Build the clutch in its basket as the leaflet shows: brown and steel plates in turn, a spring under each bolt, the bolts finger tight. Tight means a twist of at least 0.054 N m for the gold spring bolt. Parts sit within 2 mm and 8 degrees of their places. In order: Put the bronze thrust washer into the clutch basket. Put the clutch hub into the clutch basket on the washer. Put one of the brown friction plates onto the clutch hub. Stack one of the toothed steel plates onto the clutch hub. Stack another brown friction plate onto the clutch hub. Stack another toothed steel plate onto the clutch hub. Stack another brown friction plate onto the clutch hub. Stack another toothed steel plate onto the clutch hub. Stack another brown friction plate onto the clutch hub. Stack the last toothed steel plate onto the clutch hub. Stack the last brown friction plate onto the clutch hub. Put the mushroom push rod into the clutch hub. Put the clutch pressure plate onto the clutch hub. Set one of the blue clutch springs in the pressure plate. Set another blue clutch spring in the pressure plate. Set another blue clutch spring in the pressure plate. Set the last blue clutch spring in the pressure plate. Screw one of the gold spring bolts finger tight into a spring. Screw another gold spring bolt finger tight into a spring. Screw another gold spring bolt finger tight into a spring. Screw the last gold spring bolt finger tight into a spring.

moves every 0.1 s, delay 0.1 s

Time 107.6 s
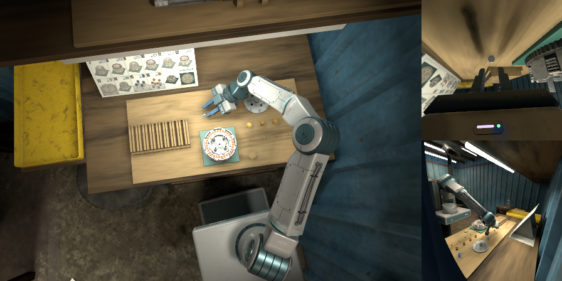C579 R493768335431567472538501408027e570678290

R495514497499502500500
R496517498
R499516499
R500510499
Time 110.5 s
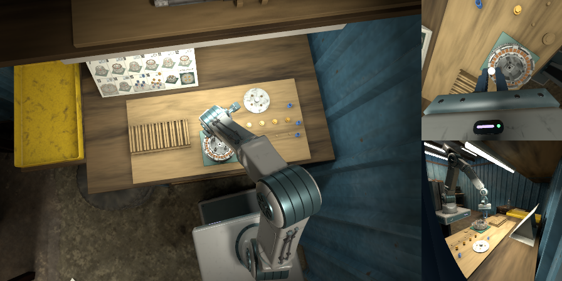C579 R503748310504599515571508430015e535629251

R509498479511494485500e483492476
R508502480510494486500
R507504484508495489500
R504504489506496492500
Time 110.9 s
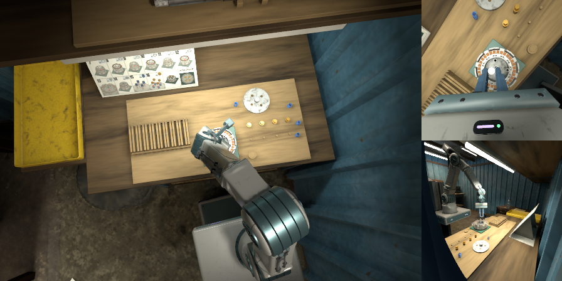C579 R507748302521593530578502438015e527626241

hold
hold
R500500500
hold
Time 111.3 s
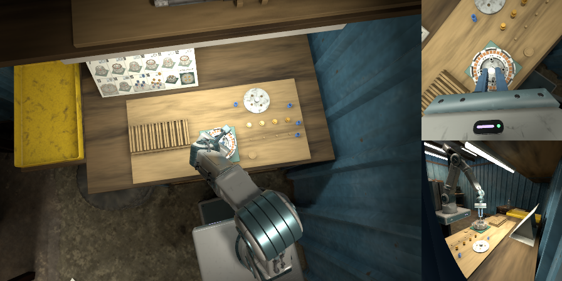C579 R508749300525590535580501439015e524625239

hold
hold
R500508500499500499500
R501517500498500499500
R500523500
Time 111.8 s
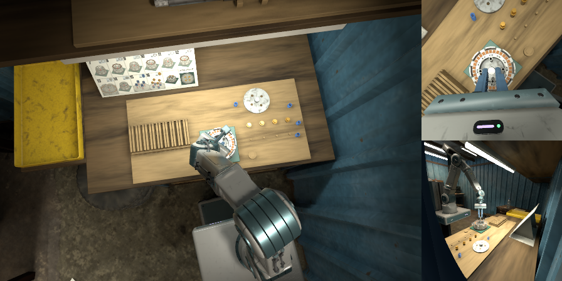C579 R508751299526591534580500440015e524626240

R500524500
R500521499
R501517500
R500512500
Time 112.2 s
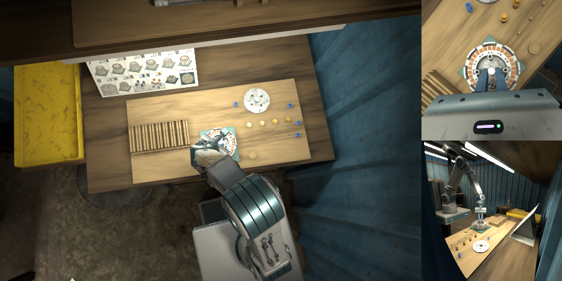C579 R508760300526591533580499439015e519630247

R500508499
R500504499
hold
hold
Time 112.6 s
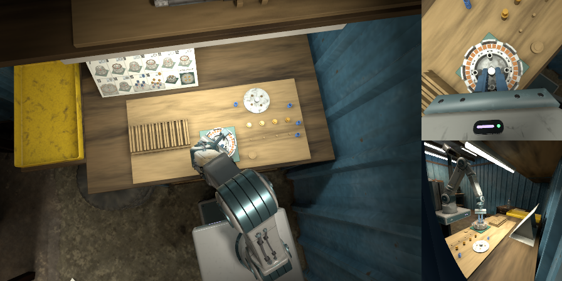C579 R508763300526591533580499439015e516632249

R500504500
R500508500500500499510
R500507500500500499506
hold
hold
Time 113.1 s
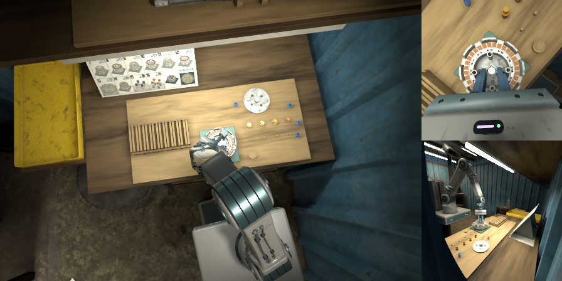C579 R508766300527590533580498440021e514634251

R501497500
R500487500
R501475501
R504465504498498501500
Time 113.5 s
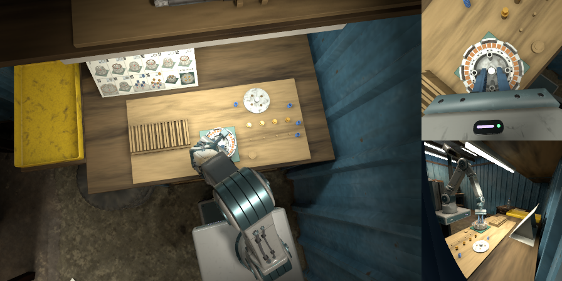C579 R508764300527591533580498440021e516632249

R508463510496495502500
R519478524494492503500
R529496537492489503500
R534509543490487504500
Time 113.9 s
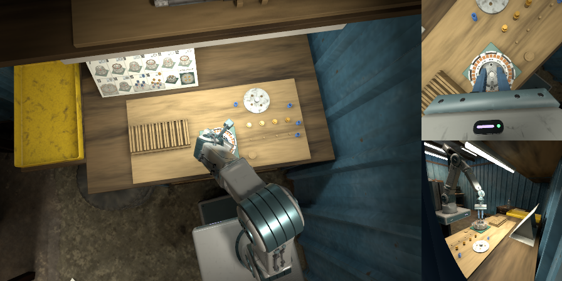C579 R512751304522593530583498445021e527627243

R535513543490487504513
R535515541491487504500e541521538
R534516541491486504500
R535517541491486505500
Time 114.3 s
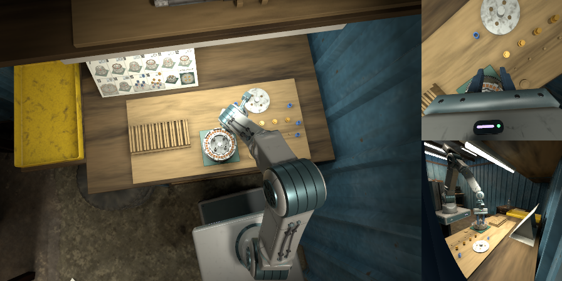C579 R528756324512598519593496464034e546636262

R535517540491487505500
R534516540491487504500
R532515539492487503500
R527512531493490503500
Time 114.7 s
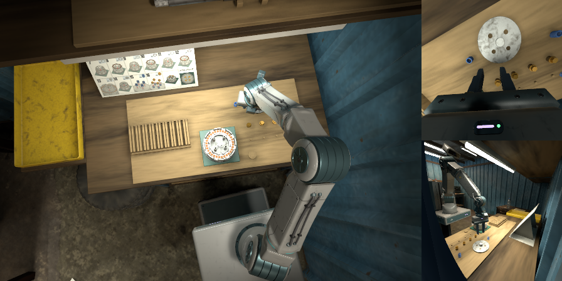C579 R540762340504600508598498481034e560647272

R519508521495493502500
R509503511498496501500
R503500504
hold
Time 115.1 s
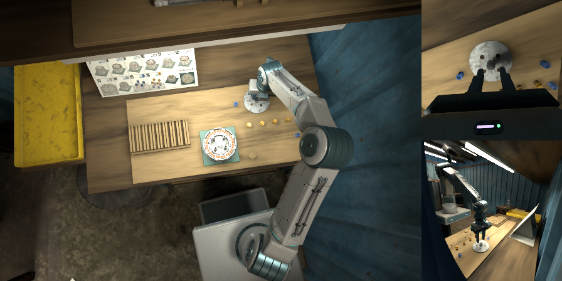C579 R549766350500600500600500492034e567658279

hold
R499510501
R497520502
R498523502
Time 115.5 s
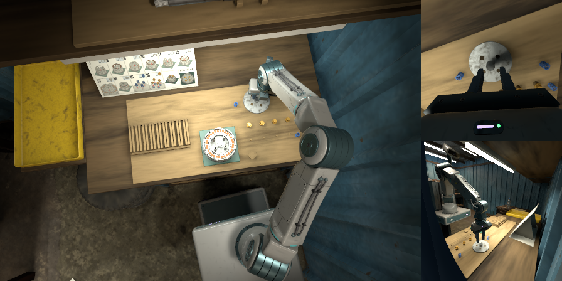C579 R549768350500600500600500492034e567661281

R499519501e503511507
R500510499
R500504499
hold
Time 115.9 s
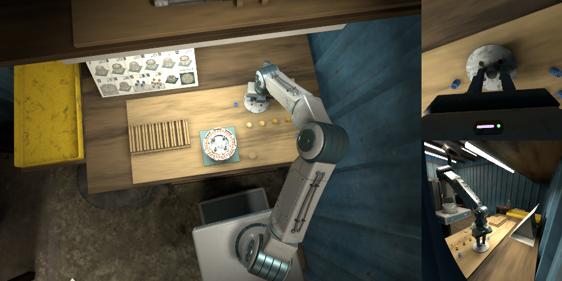C579 R548775350500600500600500492034e568664283

R500499500500500500480
hold
hold
R500500500
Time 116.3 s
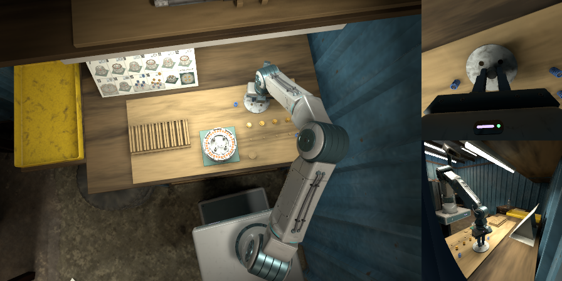C579 R548775350500600500600500492021e567664283

R499498500
R497488498500499500500
R494477494500498500500
R485469484500497500500
R475467473500496500500
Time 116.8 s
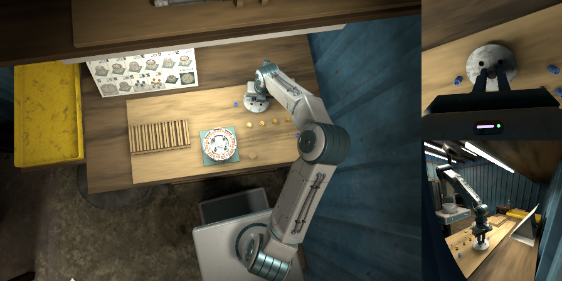C579 R547770349500600500600500493021e567660281

R469468467500495500500
R466471465500495500500
R465475464500495500500
R464478463499495500500e487476477
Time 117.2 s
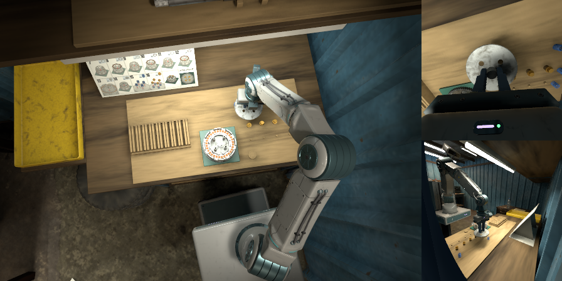C579 R535757336500600501600500500021e561646271

R463481462499495500500
R464483462499495501500
R463487462500495501500
R464492463500495500500
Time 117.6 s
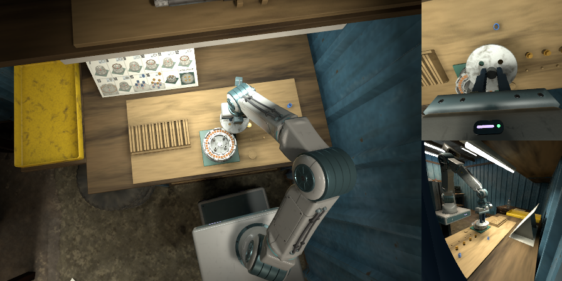C579 R518749318500600501600500508021e553634259

R471500470499496500500
R481505480499497500500
R491505491
hold
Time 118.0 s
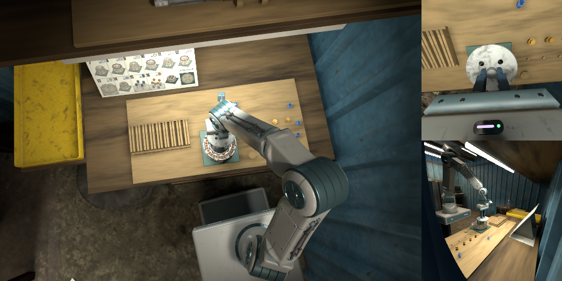C579 R508749308500600500599500513021e549632256

hold
hold
R501502492
R502504485
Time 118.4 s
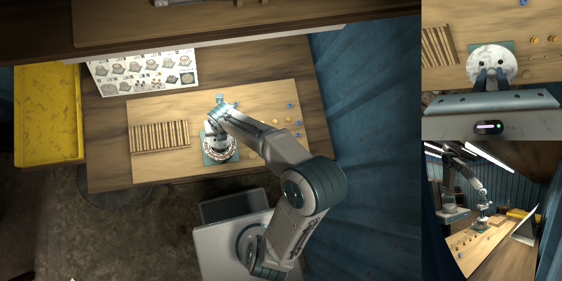C579 R507749307500600500599500513021e548632256

R502504483
R502504486
R501507492
R501509496
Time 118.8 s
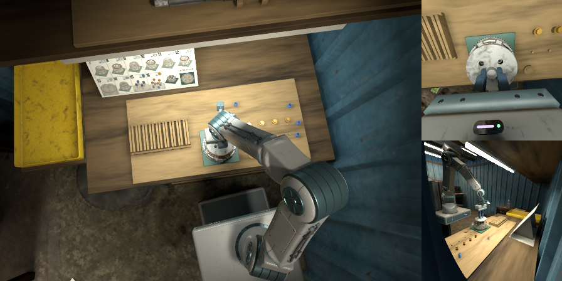C579 R508752300500600500599500513021e548631253

R500513499e501507510
R500516500
R500517500
R500515500
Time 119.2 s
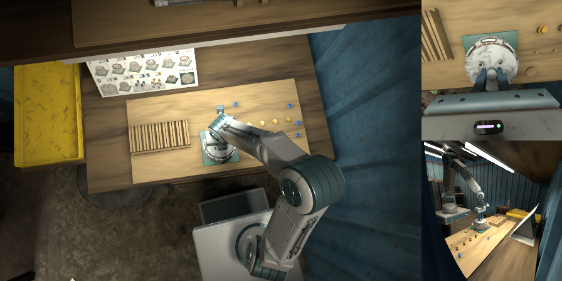C579 R508758300500600500599500513021e548633257

R500509499
R500503500
hold
hold
R500500500500500500510
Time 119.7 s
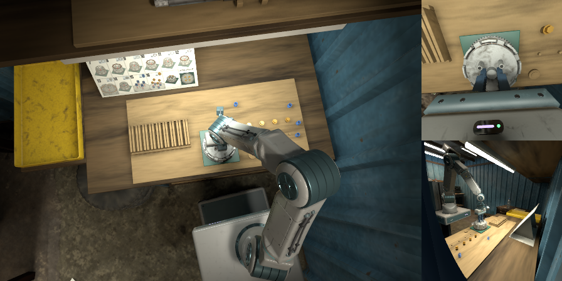C579 R508761300500600500599500514021e547635260

R500500500500500500508
hold
hold
R500493500
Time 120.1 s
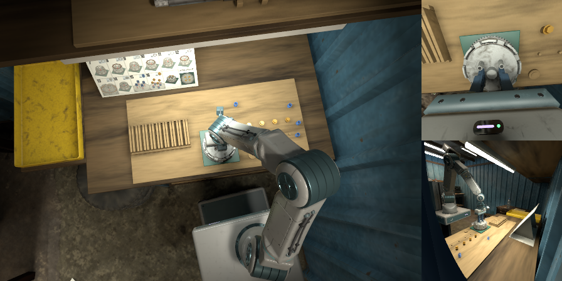C579 R508761300500600500599500514029e547635260

R500480500
R504475510
R511479527
R517491543
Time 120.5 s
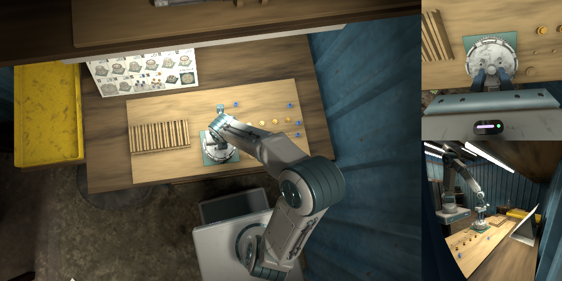C579 R509754301500600501599500514029e548632256

R521503550
R521512551500500500497e515526532
R521517551e514530533
R521521550e511532533
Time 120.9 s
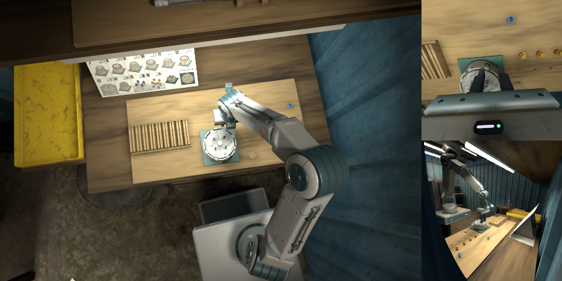C579 R516754321500600500599500514027e554639265

R520524548e508534531
R516524540e506532527
R511522528e504526520
R506515516
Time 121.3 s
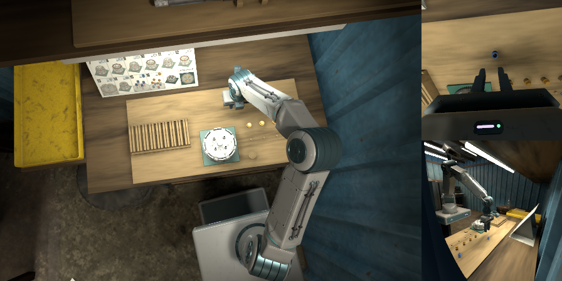C579 R525764342500600499599500514026e558656280

R503507506
hold
hold
hold
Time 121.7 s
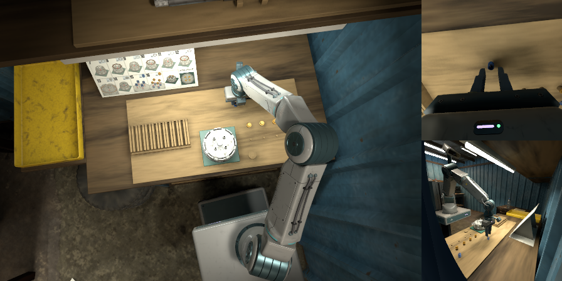C579 R526767345500600500599500514026e558658281

hold
R499508501
R498517501
R498520501
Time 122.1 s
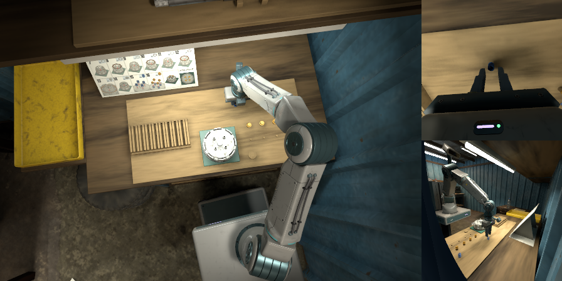C579 R526769345500600500599500514026e558658282

R499516500
R501509500
hold
R500500500
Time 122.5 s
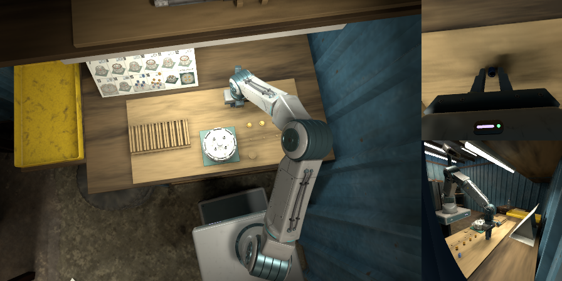C579 R526775345500600500599500514026e557662285

R500500500501500500486
R500500500
hold
hold
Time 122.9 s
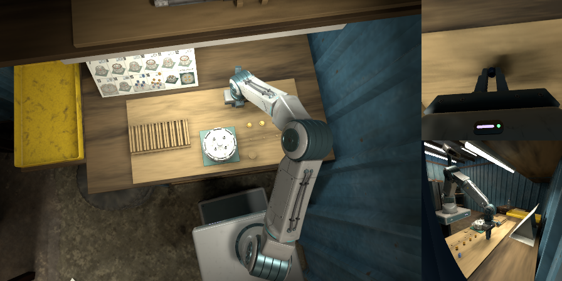C579 R526775345500600501599500514015e557662284

R500498499
R499490498500502500500
R498481496500506500500
R496473488500511500500
R494470480499516500500
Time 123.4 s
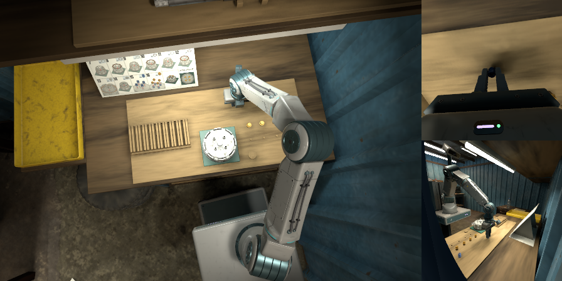C579 R525771345500600501600500510016e557659283

R492471474499518500500
R490474471499518500500e493472476
R490477469500518500500e493473474
R490479467500519500500
